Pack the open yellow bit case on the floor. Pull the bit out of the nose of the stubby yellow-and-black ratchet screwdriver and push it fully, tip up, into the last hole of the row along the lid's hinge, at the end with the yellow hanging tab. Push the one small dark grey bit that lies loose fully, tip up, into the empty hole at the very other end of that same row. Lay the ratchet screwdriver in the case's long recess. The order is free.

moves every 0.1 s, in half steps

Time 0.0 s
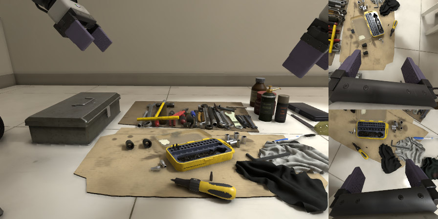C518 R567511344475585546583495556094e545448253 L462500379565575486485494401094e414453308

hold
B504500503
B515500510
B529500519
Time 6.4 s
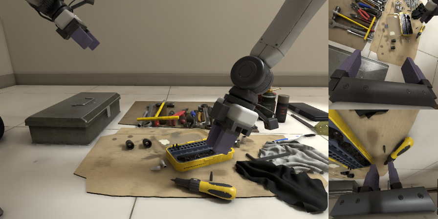C518 R532559356460591489527500404024e584443359 L444500424567575502509494401094e414453343

hold
hold
hold
hold
hold
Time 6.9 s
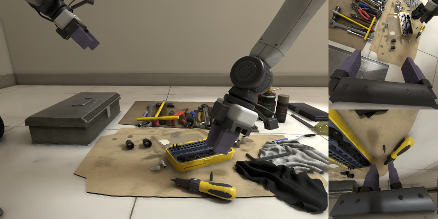C518 R532559356460591489526500404024e584443359 L444500424567575502509494401094e414453343

R493514495500500500492
R486526491
R481530491499498501500
R483526491
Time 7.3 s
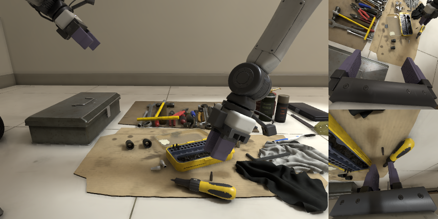C518 R530562355459591489526500404024e578445363 L445500424567575502509494401094e414453343

R489526497e438514551
R492526494e432514541
R494530497501500499500e428516525
R493534493e425520498
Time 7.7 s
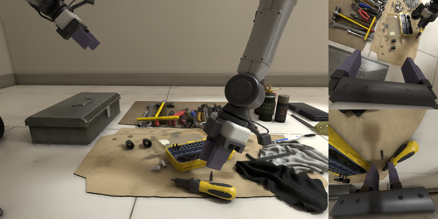C518 R528568354459591489527500404020e565448371 L445500424567575502509494401094e414453343

R492534494e429520482
R493526495e446516477
R496516498e468510480
R501506501500500500500
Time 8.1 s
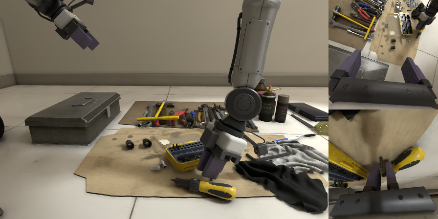C518 R526574353459591489527500404016e553451368 L444500424566575502509494401094e414453343

hold
hold
R500500500500500500484
hold
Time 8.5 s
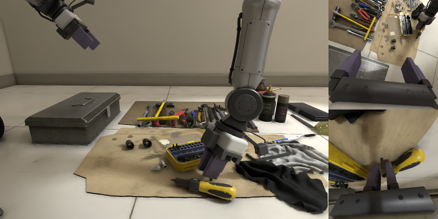C518 R526574353459590489527500404016e553451367 L445500424567575502509494401094e414453343

hold
hold
hold
hold
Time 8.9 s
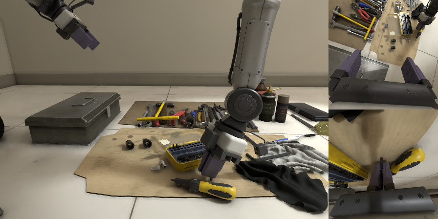C518 R526574353459590489527500404005e553451368 L444500424567575502509494401094e414453343

hold
hold
hold
hold
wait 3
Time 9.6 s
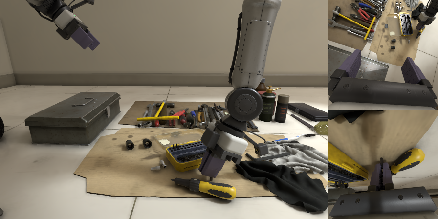C518 R526574353459590489527500404004e553451368 L445500424567575502509494401094e414453343

hold
hold
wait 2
R497490500
R494478503e555488515
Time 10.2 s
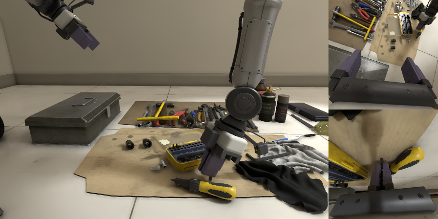C518 R526573353459590489527500404004e555451368 L444500424566575502509494401094e414453343

R490464509e580482510
R484454518499498501500e588478489
R472454529501494501500e573482476
R457464548506490500500e536490480
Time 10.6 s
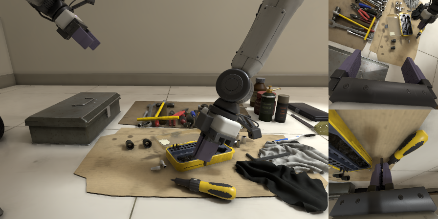C518 R522564357460591488530500405004e571447367 L445500424567575502509494401094e414453343

R438478560509490498500e499502484
R428492569515490489500e471512478
R432500568516496479500
R448504559517502471500
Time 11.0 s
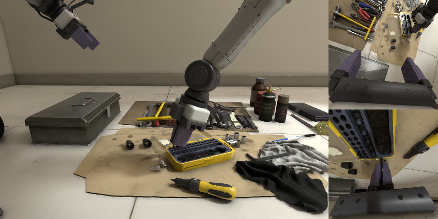C518 R509562371469595494535506407004e567449363 L444500425566575502509494401094e414453343

R461504547514506465500
R472504537510510464500
R473504533506512465500
R478506529501510466500
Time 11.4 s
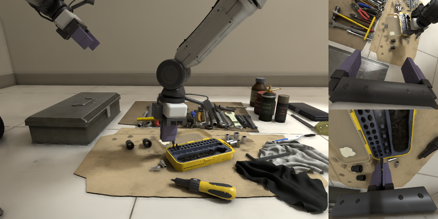C518 R503563379493600501531503405004e554452360 L445500424567575502509494401094e414453343

R481508523501508472500
R488514514499506482500
R496516504499504490500
R501512499
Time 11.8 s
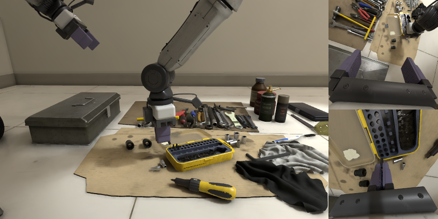C518 R501566381505600500527499404004e542453362 L444500424566575502509494401094e414453343

R501508499
hold
hold
hold
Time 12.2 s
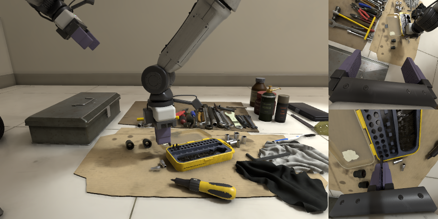C518 R501567381505600501527499404004e541453363 L444500424567575502509494401094e414453343

hold
hold
R501500499
hold
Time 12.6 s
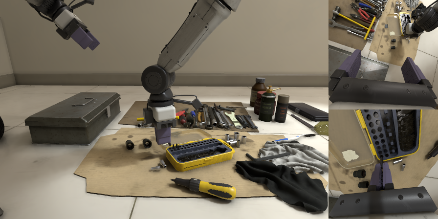C518 R501567381505600500527499404004e541453363 L445500424567575502509494401094e414453343

R500504500503500500500
R500508500
R500510500
R500510500
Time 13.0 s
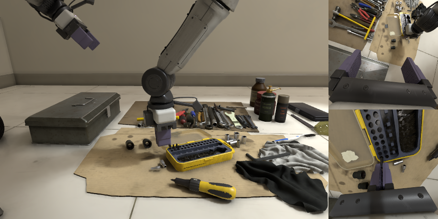C518 R501568381505600502527500404004e539453363 L444500424567575502509494401094e414453343

R500508500
R500506500
R500504500
R497502500500500503500
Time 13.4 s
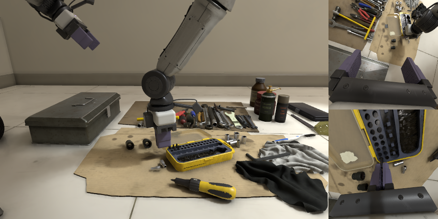C518 R501569381505600502527500404004e536453363 L444500424567575502509494401094e414453343

R497500500498500507500
R501500499497500514500
R503498500492500524500
R503496500490500531500
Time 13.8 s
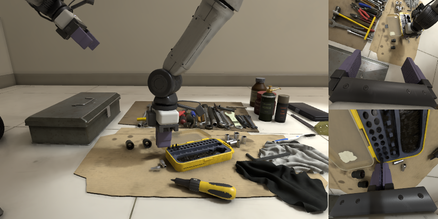C518 R501569381493600498527500404004e540453363 L444500424567575502509494401094e414453343

R504496502490500534500
R506496500492500532500
R504498502490500531500
R504500502490500528500
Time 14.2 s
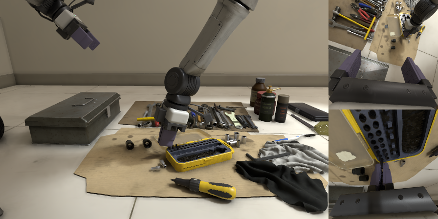C518 R502569381473596492527500404004e548452365 L445500424567575502509494401094e414453343

R504502502493500522500
R504504502496500517500
R503508500497500511500
R503508500498500507500
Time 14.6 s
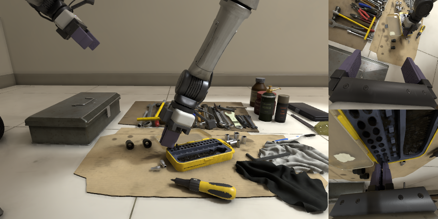C518 R503569382461591489527500404004e546452366 L445500424567575502509494401094e414453343

R500506500
R500506500
hold
R500504500
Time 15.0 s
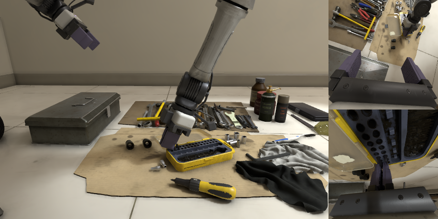C518 R503570382460591489527500404004e542452366 L444500424567575502509494401094e414453343

hold
R500500500
hold
hold
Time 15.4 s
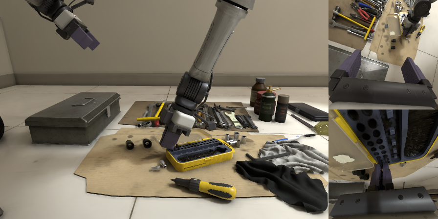C518 R503570382460591489527500404004e542452366 L444500424567575502509494401094e414453343

hold
hold
hold
hold
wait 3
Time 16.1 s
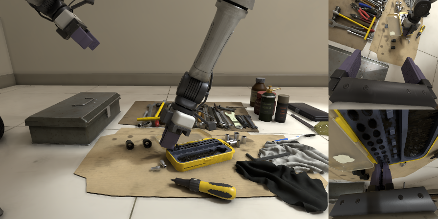C518 R503570382460591489527500404004e542452366 L444500424567575502509494401094e414453343

hold
hold
hold
hold
hold
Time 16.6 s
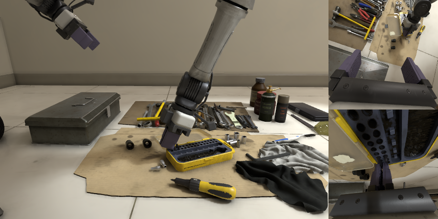C518 R503570382460591489527500404004e542452366 L444500424567575502509494401094e414453343

hold
hold
hold
hold
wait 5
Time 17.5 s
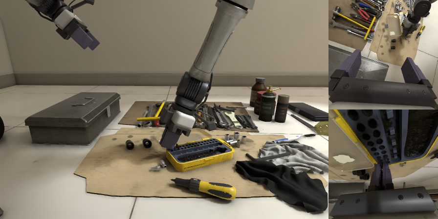C518 R503570382460591489527500404004e542452366 L444500424567575502509494401094e414453343

hold
hold
R500500500
hold
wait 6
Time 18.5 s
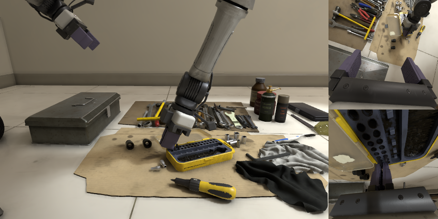C518 R503570382460591489527500404004e542452366 L444500424567575502509494401094e414453343

hold
R500500500500500500510
hold
hold
hold
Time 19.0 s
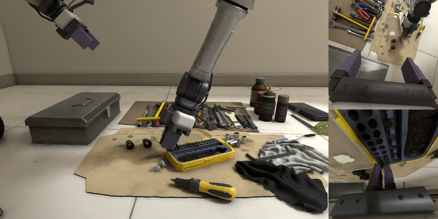C518 R503570382460591489527500404013e542452366 L444500424567575502509494401094e414453343

hold
hold
R500498500
R500492500
R503484497500502500500
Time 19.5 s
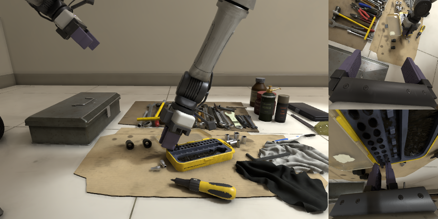C518 R502570382460591489527500404014e544452366 L444500424567575502509494401094e414453343

R512474489500506500500
R524470473499510499536
R540472449499520496500
R554478431499528496500
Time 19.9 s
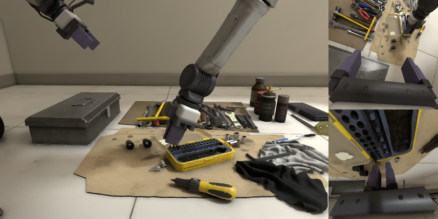C518 R507564377461592492520500402014e560451362 L444500425567575502509494401094e414453343

R561484416499534496500
R569488412499536496500
R570488411500538497500
R571488415500538497500
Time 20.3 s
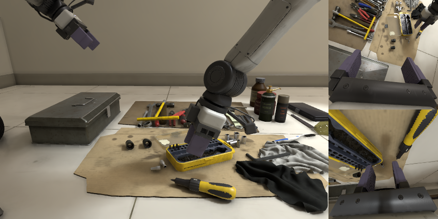C518 R520561360462593501495499400045e574447342 L444500424567575502509494401094e414453343

R570488417500536497500
R567492422501534499500
R555500430501530499500
R539508448501524499500
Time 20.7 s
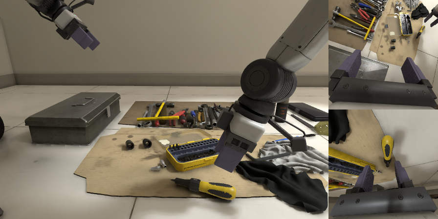C518 R533560345465593509474499404050e578442323 L445500424567575502509494401094e414453343

R517512471501516499500
R505512490
R499508501
hold
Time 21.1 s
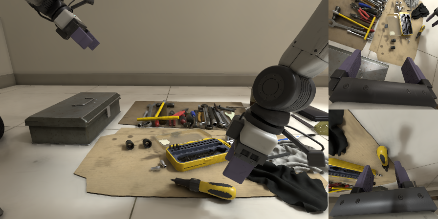C518 R536562340466593513464500407050e576442321 L444500424566575502509494401094e414453343

hold
hold
hold
hold
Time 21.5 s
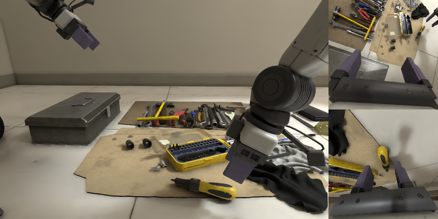C518 R536562339466593513465500406050e576442321 L445500424567575502509494401094e414453343

hold
hold
hold
hold
hold
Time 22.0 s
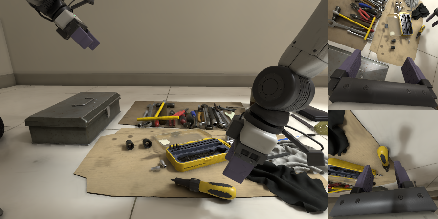C518 R536562340466593513465500406050e576442321 L445500424567575502509494401094e414453343

hold
hold
R500500500
R497504500500500500494
R493512501
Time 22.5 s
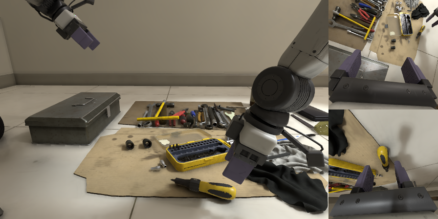C518 R536562340466593513465500406050e576442321 L445500424567575502509494401094e414453343

R486526505
R476542506
R473550509500502500500
R479546506
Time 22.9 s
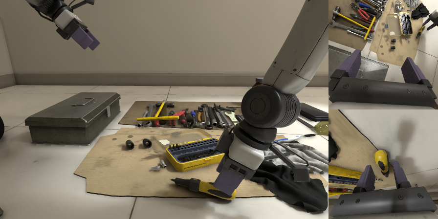C518 R532571341466593513464500407044e568447330 L444500424566575502509494401094e414453343

R490538504
R500526500
R504516502
hold
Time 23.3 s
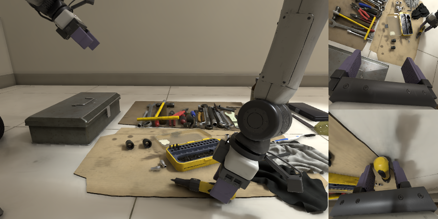C518 R531576341466593513464500407044e557451338 L444500424567575502509494401094e414453343

hold
hold
R500500500500500500460
R501500499500500500460
R501500499500500500460
